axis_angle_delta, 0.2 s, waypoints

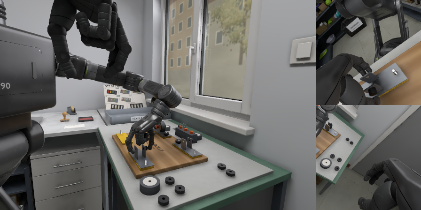R 416 -158 347, 0 0 -100, 82 58 0, 37, tips 15 21 124, 24 72 125, 6 73 125, -10 40 66, -22 39 59. L 387 186 77, -2 -1 -100, 79 61 -2, 53, tips 15 -13 124, 24 -81 125, 6 -81 125, -10 -41 61, -22 -39 55. Base. Camera 567 -385 335, -20 97 -15, 98 21 2

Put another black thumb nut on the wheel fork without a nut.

right position: 0.0 0.0 0.0; gripper: 3.7; thumb: 0.0 0.0 0.0; index: 0.0 0.0 0.0; middle: 0.0 -0.1 0.0; ring: 0.0 0.0 0.0; little: 0.0 0.0 0.0
left position: 0.0 -0.1 0.9; gripper: 5.4; thumb: 0.0 0.0 0.0; index: 0.0 0.0 0.0; middle: 0.0 0.0 0.0; ring: 0.0 0.1 0.5; little: 0.1 0.0 0.2
base: 0.0 0.0 0.0
